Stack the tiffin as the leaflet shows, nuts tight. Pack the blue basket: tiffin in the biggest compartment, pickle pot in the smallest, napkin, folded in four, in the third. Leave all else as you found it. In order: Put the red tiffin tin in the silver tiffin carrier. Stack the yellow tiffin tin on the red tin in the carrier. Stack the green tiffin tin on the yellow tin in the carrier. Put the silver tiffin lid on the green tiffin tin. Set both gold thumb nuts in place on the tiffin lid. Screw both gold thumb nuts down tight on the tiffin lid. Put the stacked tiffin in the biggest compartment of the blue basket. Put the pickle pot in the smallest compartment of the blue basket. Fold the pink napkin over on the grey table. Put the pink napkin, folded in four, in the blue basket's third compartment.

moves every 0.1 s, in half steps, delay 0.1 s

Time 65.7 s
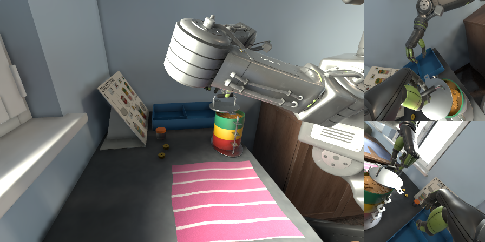C524 R536552462466591475426458448034t515522625i521572625m504572625r488572622l472574609e640541490 L541545418501600500521500402003t516467624i517442625m506455562r490458556l478458551e506503329

hold
hold
L511500501
L520502500t503488496r499499499
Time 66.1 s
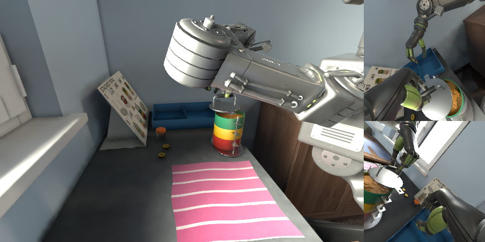C524 R536552462466591475426458448034t515522625i521572625m504572625r488572622l472574609e640541490 L541545418501600500521500402003t516467624i517442625m506455562r490458556l478458551e506503329

L527502499501502503500
L525502498
L521502499
L516500499500502500500
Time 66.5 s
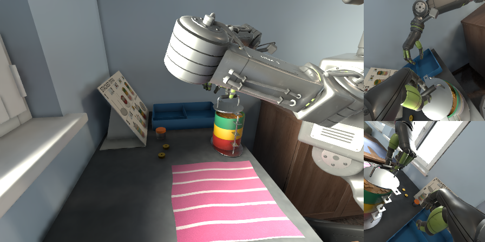C524 R536552462466591475426458448034t515522625i521572625m504572625r488572622l472574609e640541490 L545546418500600500520500402003t517467624i517442626m506455562r490457556l478458551e506502331

hold
L504498500
hold
hold
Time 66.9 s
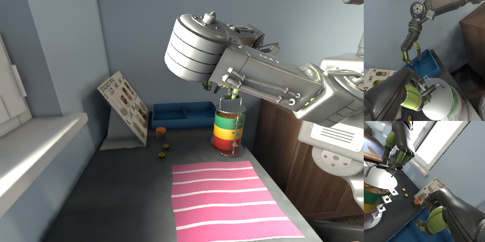C524 R536552462466591475426458448034t515522625i521572625m504572625r488572622l472574609e640541490 L547547418500600500520500402003t517467624i517442626m506455562r490457556l478458551e506501332

L503498499
Lt500488496
hold
hold
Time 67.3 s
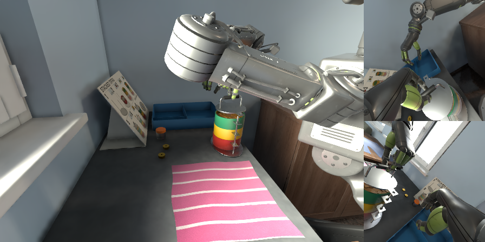C524 R536552462466591475426458448034t515522625i521572625m504572625r488572622l472574609e640541490 L547547418500600500520500402003t517467624i517442626m506455562r490457556l478458551e506501332

L501498498500508500500
L501500498500516500500
hold
L502500501500504500500
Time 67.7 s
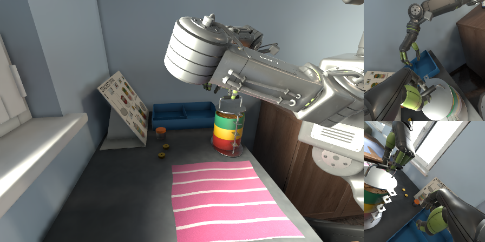C524 R536552462466591475426458448034t515522625i521572625m504572625r488572622l472574609e640541490 L547547418500600500514500401003t516467624i517442626m506455562r490457556l478458551e506503331

L502502501
L503506499
L503506499
L503508499
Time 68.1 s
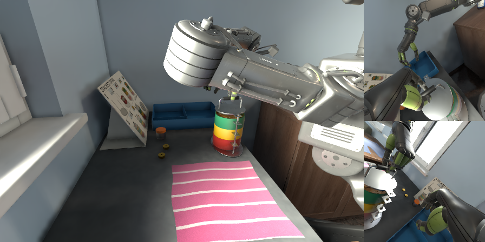C524 R536552462466591475426458448034t515522625i521572625m504572625r488572622l472574609e640541490 L547548418500600500512500401003t516467624i517442626m506455562r490457556l478458551e506504331

L503506499
L503504499
hold
hold
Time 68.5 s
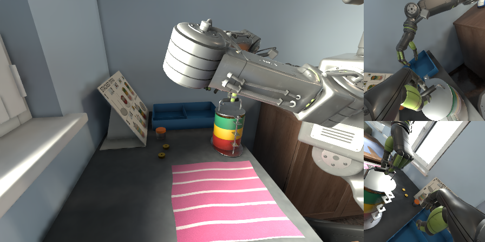C524 R536552462466591475426458448034t515522625i521572625m504572625r488572622l472574609e640541490 L547550418500600500512500401003t516467624i517442626m506455562r490457556l478458551e505504331

hold
L501506498499500502500
L501512498
L503508499
hold
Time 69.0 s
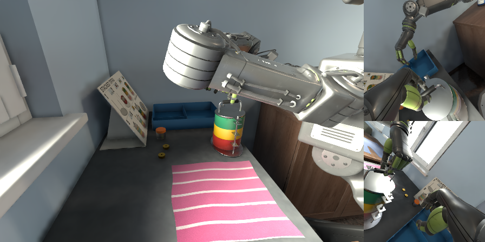C524 R536552462466591475426458448034t515522625i521572625m504572625r488572622l472574609e640541490 L546552418499600499512500401003t517467624i517442626m506455562r490457556l478458551e505505331

L503498499
hold
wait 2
L502500501
L502502501500502500500
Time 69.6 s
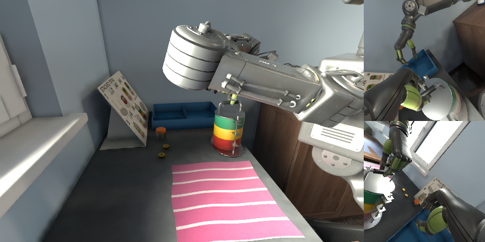C524 R536552462466591475426458448034t515522625i521572625m504572625r488572622l472574609e640541490 L546552418499600500512500401003t517467624i517442626m506455562r490457556l478458551e505505331

hold
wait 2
Lt500490497i501509497m500500501
Lt499502501i500495502m500503511r500501502l501501501
L501502498t499518503i500481503m498494540r500506523l504507512
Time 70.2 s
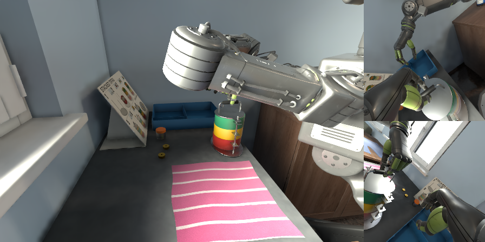C524 R536552462466591475426458448034t515522625i521572625m504572625r488572622l472574609e640541490 L546552418499600500511500401003t516467624i517441626m506455563r490457556l478458551e505505331

Lt499535501i502465501m497461558r498485557l503502538
Lt500539498i504462497m497444548r495444562l497471554
Lm499447521r497435540l487436539
Li503486497m501472503r497447512l491442514
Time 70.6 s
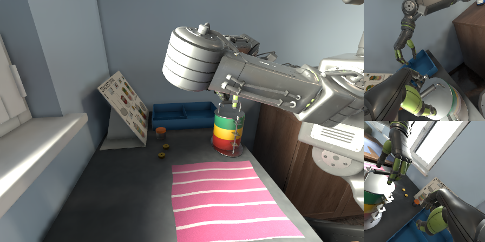C524 R536552462466591475426458448034t515522625i521572625m504572625r488572622l472574609e640541490 L546553418499600500511500401079t516502625i519403626m503414625r487430620l476449602e505506331

Lt499506499i501495499m501487500r502479498l498468496
Lt499504499i501497499r501492498l502489495
Lm500497500
hold
